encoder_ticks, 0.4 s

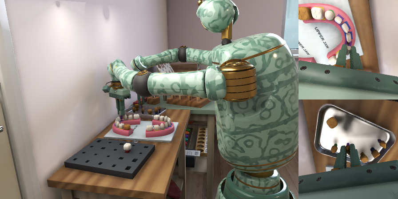R joints 114 47 -102 95 126 -100 -32, 564 -261 72, 0 0 -100, -94 -35 0, 10. L joints 100 -10 -77 46 116 -118 -29, 609 -60 78, 0 0 -100, 83 -55 0, 11. Torso joints 188. Base. Camera 191 987 432, 25 -93 -26, -97 -24 -5
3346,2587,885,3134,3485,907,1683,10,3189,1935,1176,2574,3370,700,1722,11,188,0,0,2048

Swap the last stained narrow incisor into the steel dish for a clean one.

3317,2585,871,3131,3441,953,1663,0,3157,1934,1169,2571,3328,737,1699,0,188,0,0,2048
